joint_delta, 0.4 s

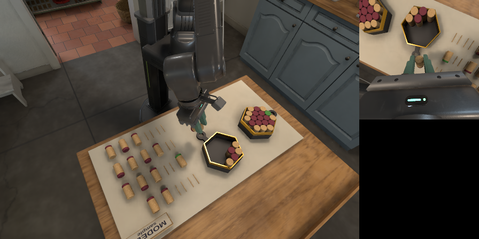R joints 47 38 78 22 60 113, 433 -388 121, 30 15 -94, 18 -98 -10, 22. Torso joints 472. Base. Camera 565 -695 632, -32 45 -83, 77 63 4

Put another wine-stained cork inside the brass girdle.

R504487520671470319478 B500500500
